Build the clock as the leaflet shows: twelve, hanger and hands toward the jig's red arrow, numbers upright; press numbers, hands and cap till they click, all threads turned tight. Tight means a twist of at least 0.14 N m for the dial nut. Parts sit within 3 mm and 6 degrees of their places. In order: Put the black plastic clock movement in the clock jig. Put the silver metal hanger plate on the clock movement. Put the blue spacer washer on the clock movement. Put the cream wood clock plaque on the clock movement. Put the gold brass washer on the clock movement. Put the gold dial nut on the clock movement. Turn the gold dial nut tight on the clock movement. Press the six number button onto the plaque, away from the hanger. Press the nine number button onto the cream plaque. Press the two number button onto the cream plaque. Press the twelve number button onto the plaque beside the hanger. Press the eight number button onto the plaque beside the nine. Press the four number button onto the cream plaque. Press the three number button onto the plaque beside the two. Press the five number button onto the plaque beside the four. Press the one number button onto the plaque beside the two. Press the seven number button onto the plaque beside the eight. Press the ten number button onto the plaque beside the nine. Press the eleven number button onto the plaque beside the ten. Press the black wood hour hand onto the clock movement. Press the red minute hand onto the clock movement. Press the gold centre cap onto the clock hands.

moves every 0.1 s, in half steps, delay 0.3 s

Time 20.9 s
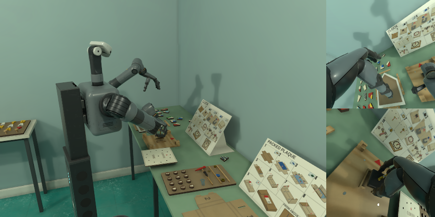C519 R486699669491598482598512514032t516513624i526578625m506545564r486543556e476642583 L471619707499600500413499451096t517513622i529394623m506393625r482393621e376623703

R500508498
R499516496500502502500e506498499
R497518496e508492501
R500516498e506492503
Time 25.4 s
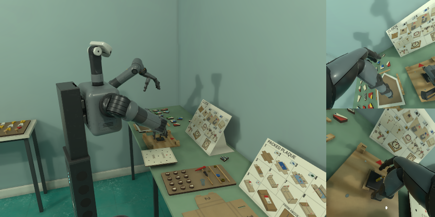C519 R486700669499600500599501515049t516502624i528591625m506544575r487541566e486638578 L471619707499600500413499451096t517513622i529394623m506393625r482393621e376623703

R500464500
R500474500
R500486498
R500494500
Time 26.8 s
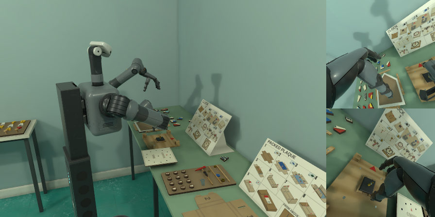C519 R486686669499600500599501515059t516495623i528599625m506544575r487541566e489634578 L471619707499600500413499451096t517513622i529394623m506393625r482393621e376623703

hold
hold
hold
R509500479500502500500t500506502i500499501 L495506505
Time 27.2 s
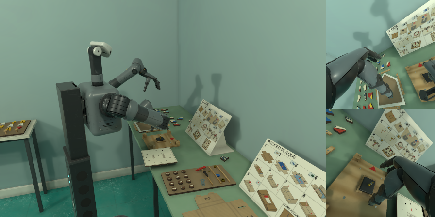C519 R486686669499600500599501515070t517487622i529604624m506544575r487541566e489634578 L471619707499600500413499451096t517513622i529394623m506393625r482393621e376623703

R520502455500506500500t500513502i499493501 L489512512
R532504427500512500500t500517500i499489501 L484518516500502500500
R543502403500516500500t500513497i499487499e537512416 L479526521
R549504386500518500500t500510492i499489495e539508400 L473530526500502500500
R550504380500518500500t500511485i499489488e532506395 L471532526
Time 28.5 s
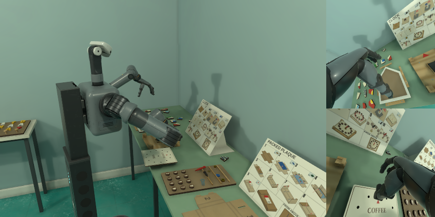C519 R510688612499600501599501485016t517524608i526569609m506544575r487541566e500634523 L457635721500600500411500454096t517513622i529394623m506393625r482393621e359634694

R552504380498518498500t500502500i500497501m500500501r500500501e473446407 L470534530500502500500
R552502382498518500500t500503500e468440416 L472532530
R550504382498518500500t500504498i499495498m500499499r500500499e465436422 L472532528500502500500
R550504380500518500500t499500500i500499500m500499500e465428434 L472534528500504500500
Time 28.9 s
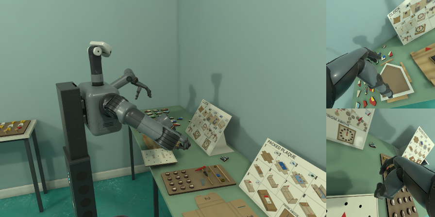C519 R521689586500600501596501471015t518524608i526566609m506544575r487540567e495624501 L450642727499600500411499455096t517513622i529394623m506393625r482393621e354637690

R550504382500518500500t500502499i500497499m500500499e466426446 L472532530
R552504382500520498500t500500501i500502501m500500501 L470532530
R551514384498520498500r500500501 L470534528500502500500
R546528395500518500500 L472534528
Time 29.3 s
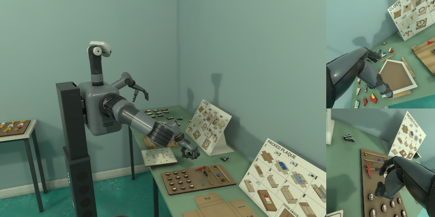C519 R532690560499600501591501458010t517527607i525563608m506543575r487540566e487608486 L444649734500600500410500457096t517513622i529394623m506393625r482393621e350639687

R531550429500512500500 L477528525500502500500
R515568466 L481522521
R505564489 L486516514
R502544498 L491510509
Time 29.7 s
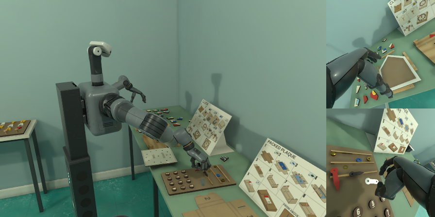C519 R543695536500600501584501445010t517528608i526565609m506543575r487540567e482602481 L438656740500600500409500458096t517513622i529394623m506393625r482393621e347641684

R500522502 L495506505
R498506500
L500500500
hold
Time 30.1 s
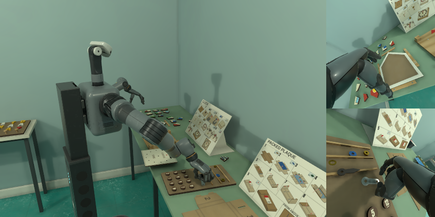C519 R544707534500600500583500445010t517528608i526565609m506543575r487540567e483609482 L435659743500600500409500459096t517513622i529394623m506393625r482393621e347642683

hold
hold
hold
R500500502
hold
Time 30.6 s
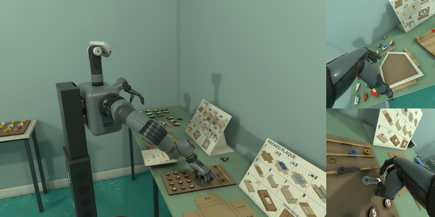C519 R544707534500600501583500445010t517528608i526565609m506543575r487540567e483609482 L435660743500600500409500459096t517513622i529394623m506393625r482393621e347642683

R502500502
hold
hold
R500512500
R500526498
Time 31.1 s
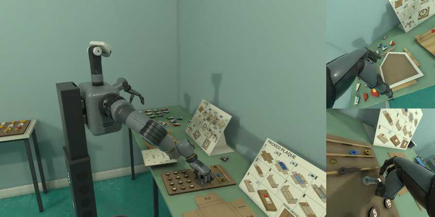C519 R544707534500600501583500445010t517528608i526565609m506543575r487540567e483609482 L435660743500600500409500459096t517513622i529394623m506393625r482393621e347642683

R500526498
R500516500
hold
R500504498
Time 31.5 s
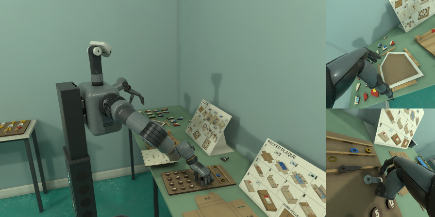C519 R544711534500600501583500445010t517528608i526565609m506543575r487540567e483612483 L435660743500600500409500459096t517513622i529394623m506393625r482393621e347642683

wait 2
R500502500t500505500i500496500
R500500500
Ri500495500
R500500498t500498500i500500501
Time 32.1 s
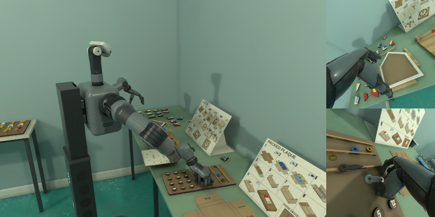C519 R544711534500600501583500445010t518528607i526565609m506543575r487540567e483613483 L435660743500600500409500459096t517513622i529394623m506393625r482393621e347642683

Rt500499499i500499499m500500498r500500498
Rt500502499i500497498m500500497r500500497
R500498500m500500497r500500497
R498496502500504500500m500500497r500500497
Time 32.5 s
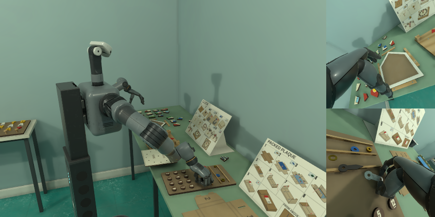C519 R544711534500600501583500445005t517531607i525561609m506543575r487540567e483612483 L435660743500600500409500459096t517513622i529394623m506393625r482393621e347642683

R492498503500514500500i500497499m500500497r500500497e507504507
R489500506500522500500t501503499m500500497r500500497e510510511
R487500506500526500500m500500497r500500497
R485500506500526500500m500500497r500500497
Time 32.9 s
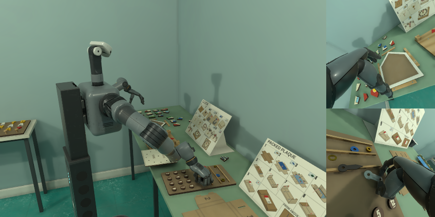C519 R543711534500600501582500443004t517531607i525560608m506544571r487541563e484613483 L435659743500600500409500459096t517513622i529394623m506393625r482393621e347642683

R485500506500524500500t500504499m500500497r500501498
R487500506500522500500i500497499r500501498
R490500503498518500500
R494500503498512500500m500501499r500501499
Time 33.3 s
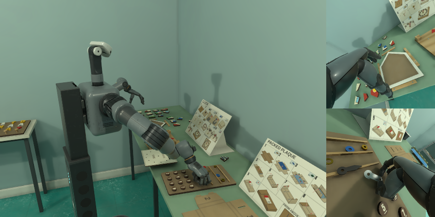C519 R540711535500600500570500428004t518531607i525560608m506544568r487541559e485616485 L435660743500600500409500459096t517513622i529394623m506393625r482393621e347642683

R496500503500506500500
hold
hold
hold
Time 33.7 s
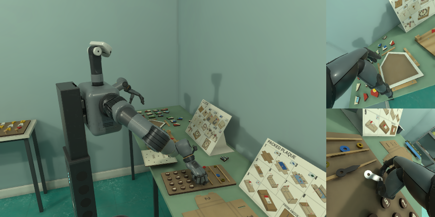C519 R538711536500600500561500421004t517532607i525560608m506544566r487542558e485618486 L435660743500600500409500459096t517513622i529394623m506393625r482393621e347642683

hold
hold
R500500498
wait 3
Rt501502499i500498499
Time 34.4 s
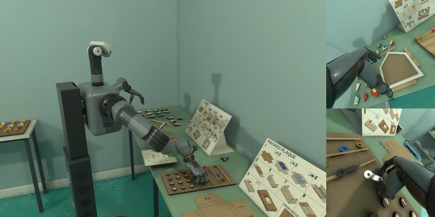C519 R538711536500600500561500421004t517532607i525560608m506545565r487542558e485618486 L435660743500600500409500459096t517513622i529394623m506393625r482393621e347642683

Rt501500500i500499500
Rt500499500i500501500
Rt499498500i500502500
Rt499497500i500503500
Rt500493500i501508500m500499504r500499504
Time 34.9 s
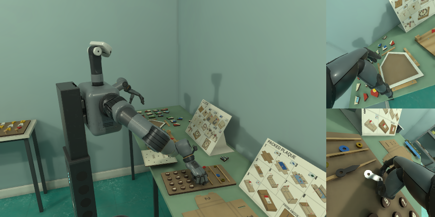C519 R538711536500600500561500421004t518531608i525560609m506545565r487542558e485618486 L435660743500600500409500459096t517513622i529394623m506393625r482393621e347642683

Rm500500506r500499505
Rm500500506r500499505
Rt500498500m500500505r500499505
Rm500500504r500499504
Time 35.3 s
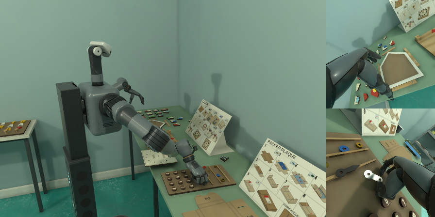C519 R538711536500600500561500421013t517526607i526567609m506544569r487541561e485618486 L435660743500600500409500459096t517513622i529394623m506393625r482393621e347642683

hold
hold
hold
hold
